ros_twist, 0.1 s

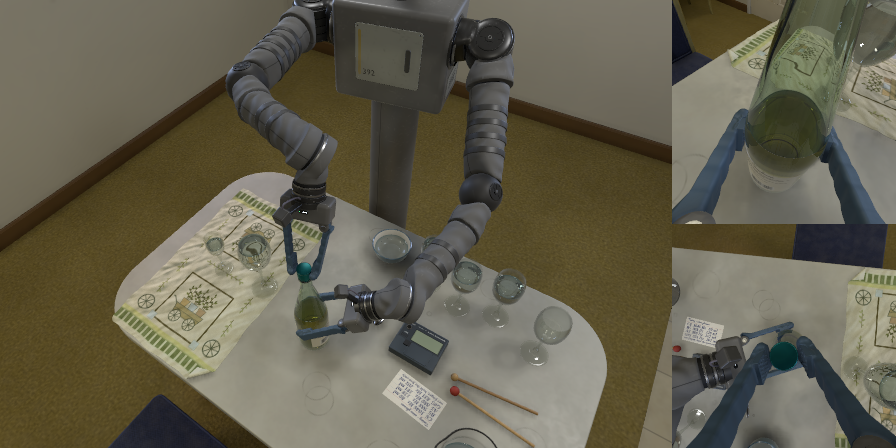R 703 45 300, 39 4 -92, 11 -99 0, 31. L 706 40 101, 20 -83 -52, -97 -23 0, 78. Camera 1149 351 1061, -58 -29 -76, -41 91 -4

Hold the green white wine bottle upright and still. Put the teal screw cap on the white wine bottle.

right_twist: {linear: {x: -0.006, y: 0.001, z: -0.001}, angular: {x: 0.00, y: 0.00, z: -1.51}}
right_gripper: {position: 0.022}
left_twist: {linear: {x: 0.000, y: 0.000, z: 0.000}, angular: {x: 0.00, y: 0.00, z: 0.00}}
left_gripper: {position: 0.060}
